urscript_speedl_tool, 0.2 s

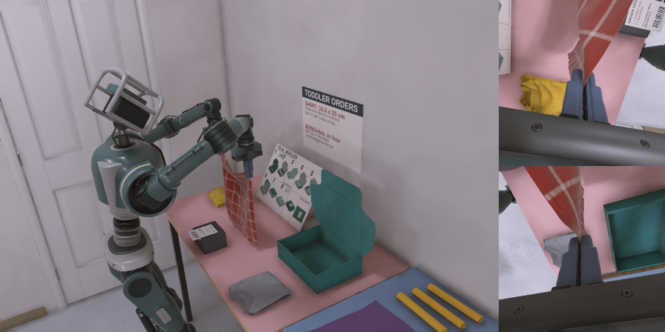R -54 689 1462, 3 100 -4, 90 -1 43, 2. L -183 692 1727, 8 98 -16, -90 0 -44, 2. Base. Camera 1055, -3 41 91, 100 8 0

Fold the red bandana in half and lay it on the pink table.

speedl(in_tool([0.000, 0.000, 0.000, 0.00, 0.00, 0.00]), a=5) # right
rq_move(254) # right
speedl(in_tool([0.000, 0.000, 0.000, 0.00, 0.00, 0.00]), a=5) # left
rq_move(255) # left
set_base([0.000, 0.000, 0.00])
